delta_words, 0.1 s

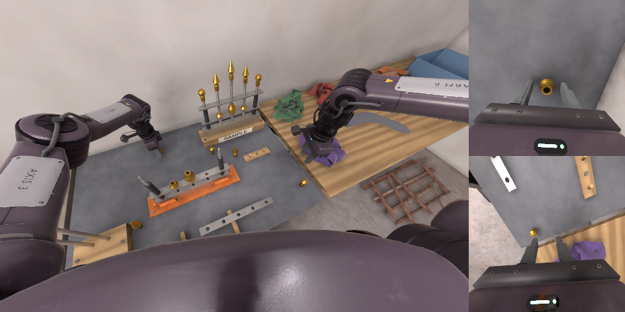R 274 499 329, 0 100 0, -10 0 99, 36. L -382 645 459, 0 100 0, -42 0 91, 56. Base. Camera 1519, 0 84 55, 100 0 0

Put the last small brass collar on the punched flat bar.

R right 0 L down 7 away 1 tipaway 0 close 40 B500500500
